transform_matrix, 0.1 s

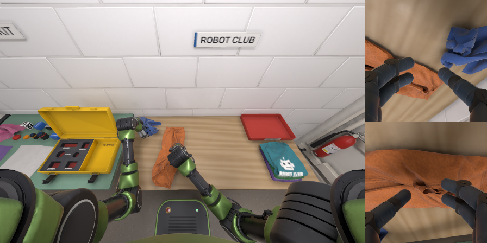R 398 55 104, 4 20 -98, -99 16 0, 40, tips 0 -29 145, 12 28 146, -12 28 147. L 569 258 140, 11 -24 -96, 94 35 2, 32, tips 0 25 146, 12 -24 146, -12 -24 146. Base. Head 0 52. Camera 108 1 856, 61 0 -79, 0 -100 0
right matrix: -0.151 -0.988 0.036 0.398 -0.967 0.155 0.201 0.055 -0.204 -0.005 -0.979 0.104; gripper: 0.040; thumb: 0.000 -0.029 0.145; index: 0.012 0.028 0.146; middle: -0.012 0.028 0.147
left matrix: -0.330 0.938 0.108 0.569 0.906 0.346 -0.244 0.258 -0.267 0.017 -0.964 0.140; gripper: 0.032; thumb: 0.000 0.025 0.146; index: 0.012 -0.024 0.146; middle: -0.012 -0.024 0.146
base: 0.000 0.000 0.000
head: 0.001 0.908

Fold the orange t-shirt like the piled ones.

right matrix: -0.128 -0.992 0.022 0.363 -0.969 0.129 0.209 0.090 -0.210 0.006 -0.978 0.098
left matrix: -0.340 0.935 0.100 0.565 0.903 0.355 -0.244 0.269 -0.264 0.008 -0.965 0.142; middle: -0.012 -0.025 0.146
head: 0.001 0.909
